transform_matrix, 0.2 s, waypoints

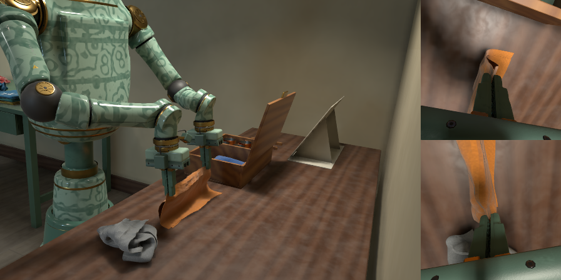R 459 -118 99, 12 1 -99, 99 8 12, 2. L 446 128 99, 14 0 -99, 99 6 14, 2. Base. Camera 946 -898 516, -42 87 -28, 89 45 7
right matrix: -0.078 0.990 0.117 0.459 0.997 0.078 0.006 -0.118 -0.003 0.117 -0.993 0.099; gripper: 0.002
left matrix: -0.059 0.989 0.135 0.446 0.998 0.060 -0.003 0.128 -0.011 0.135 -0.991 0.099; gripper: 0.002
base: 0.000 0.000 0.000

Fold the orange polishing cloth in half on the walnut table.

right matrix: -0.078 0.985 0.155 0.443 0.997 0.078 0.004 -0.119 -0.008 0.154 -0.988 0.085; gripper: 0.000
left matrix: -0.058 0.983 0.172 0.430 0.998 0.059 0.000 0.127 -0.010 0.172 -0.985 0.084; gripper: 0.000
